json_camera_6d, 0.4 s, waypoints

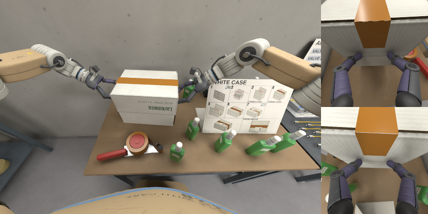R 93 -55 532, -71 42 57, 8 -74 66, 60, tips 0 -38 146, 0 38 146. L -213 -74 549, 83 42 37, -8 74 -66, 60, tips 0 39 146, 0 -38 147. Base. Head 4 48. Camera 563, 0 -66 -75
{"right": {"position": [0.093, -0.055, 0.532], "rotation": [-0.702, -0.516, -0.491, 0.085, -0.745, 0.662], "gripper": 0.060, "thumb": [0.000, -0.038, 0.146], "index": [0.000, 0.038, 0.146]}, "left": {"position": [-0.213, -0.074, 0.549], "rotation": [0.552, -0.523, -0.650, -0.076, 0.744, -0.663], "gripper": 0.060, "thumb": [0.000, 0.039, 0.146], "index": [0.000, -0.038, 0.147]}, "base": [0.000, 0.000, 0.000], "head": [0.070, 0.839]}

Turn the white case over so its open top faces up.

{"right": {"position": [0.086, -0.075, 0.485], "rotation": [-0.595, -0.436, -0.675, 0.079, -0.868, 0.490], "gripper": 0.061, "thumb": [0.000, -0.039, 0.146], "index": [0.000, 0.039, 0.147]}, "left": {"position": [-0.207, -0.093, 0.502], "rotation": [0.494, -0.393, -0.776, -0.079, 0.868, -0.490], "gripper": 0.060, "thumb": [0.000, 0.038, 0.147], "index": [0.000, -0.038, 0.147]}, "base": [0.000, 0.000, 0.000], "head": [0.071, 0.839]}
